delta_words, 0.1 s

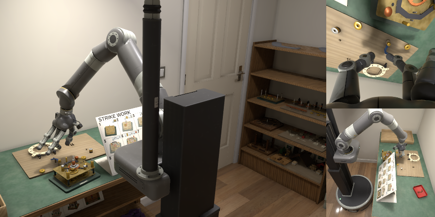R -491 724 1401, -17 98 4, -49 -5 -87, 30, tips 0 -28 176, 30 125 157, 0 26 178, -30 125 157. Base. Camera 842, 1 35 94, 100 -3 0

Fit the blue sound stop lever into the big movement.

R left 14 down 21 near 27 cw 1 tipleft 1 open 1t500500500i500500500m500500500r500500500 B500500500
